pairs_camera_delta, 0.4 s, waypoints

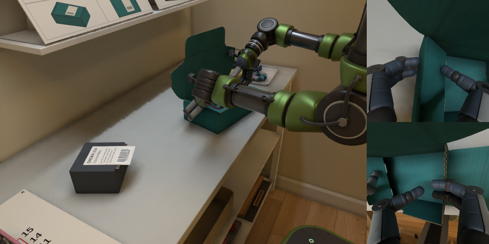R 190 -118 1055, -30 88 38, 64 -11 76, 12, tips 0 -15 130, 12 14 131, -12 14 131. L 43 -39 973, -32 41 86, 67 -54 51, 39, tips 0 31 129, 12 -22 131, -12 -29 131. Base. Camera 1289, -4 -86 -51

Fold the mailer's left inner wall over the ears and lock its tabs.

R: position x=-1 y=+7 z=+3 rotation rx=-0.9 ry=-0.4 rz=+0.0 grip=+5 thumb thumb_x=+0 thumb_y=+0 thumb_z=+0 index index_x=+0 index_y=+6 index_z=+4 middle middle_x=+0 middle_y=+2 middle_z=+1 | L: position x=-6 y=+14 z=+5 rotation rx=-3.1 ry=-1.5 rz=+2.3 grip=-10 thumb thumb_x=+0 thumb_y=-8 thumb_z=-3 index index_x=+0 index_y=+5 index_z=-2 middle middle_x=+0 middle_y=+5 middle_z=-2 | base forward=+0 left=+0 turn_left=+0.0
